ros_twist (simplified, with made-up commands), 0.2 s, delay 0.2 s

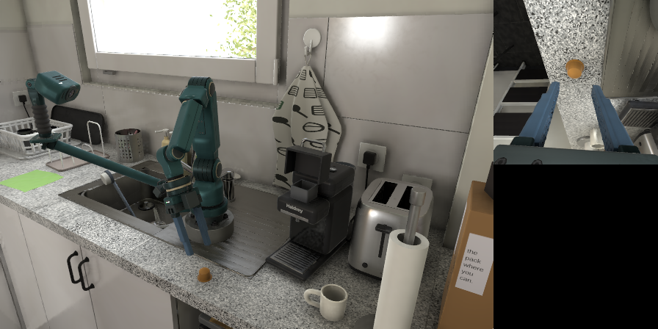R 190 -47 83, 32 23 -92, -59 81 0, 46. Camera 908 -76 569, -91 19 -36, 21 98 0

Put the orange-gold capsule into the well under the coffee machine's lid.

twist: {linear: {x: 0.042, y: 0.026, z: -0.121}, angular: {x: 0.00, y: 0.00, z: 0.00}}
gripper: {position: 0.043}
